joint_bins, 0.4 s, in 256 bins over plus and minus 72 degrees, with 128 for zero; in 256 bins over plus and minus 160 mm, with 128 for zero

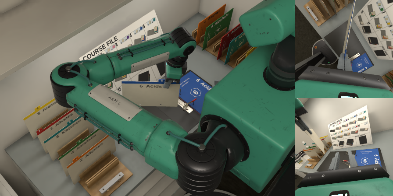R joints 41 72 -123 135 -79 -68 -47, 325 -236 1035, 90 39 -20, 34 -91 -24, 28. L joints 87 10 -96 115 79 -95 -30, 416 -38 1135, 13 13 -98, 69 -72 -1, 0. Torso joints 835. Base. Camera -86 574 2086, 42 -43 -79, -72 -70 0

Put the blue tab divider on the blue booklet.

127 123 128 124 119 128 108 66 123 106 124 105 122 134 106 0 128 128 128 128
